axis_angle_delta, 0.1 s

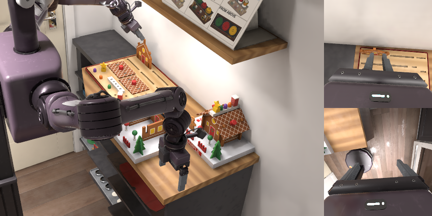R 363 -399 192, 0 0 -100, 0 -100 0, 110. L 696 496 180, 57 3 -82, 5 -100 0, 24. Base. Camera -181 -1216 1169, 42 69 -59, 88 -48 6

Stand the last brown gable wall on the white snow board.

right position: 0.0 0.0 0.0; rotation: 0.97 -0.24 0.11 0.1
left position: 0.4 1.3 0.0; rotation: 0.70 -0.57 0.43 0.2
base: 0.0 0.0 0.0
